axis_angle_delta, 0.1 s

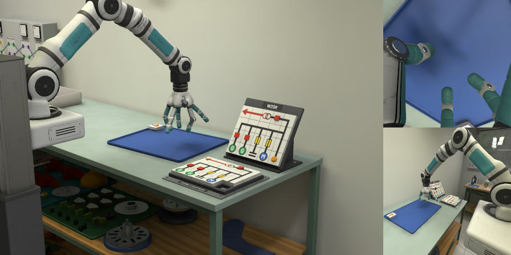R 647 -64 954, -1 -1 -100, -4 100 -1, 61, tips 0 -38 147, 113 -37 129, 23 32 147, -22 31 147, -113 -37 129. Base. Camera -881 -1652 1574, 68 68 -27, 70 -71 -1

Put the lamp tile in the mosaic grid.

position: 2.1 4.9 0.0; rotation: 0.47 -0.45 0.76 0.7; gripper: 6.1; thumb: 0.0 0.0 0.0; index: 0.0 0.0 0.0; middle: 0.0 0.0 0.0; ring: 0.0 0.1 0.0; little: 0.0 0.0 0.0
base: 0.0 0.0 0.0
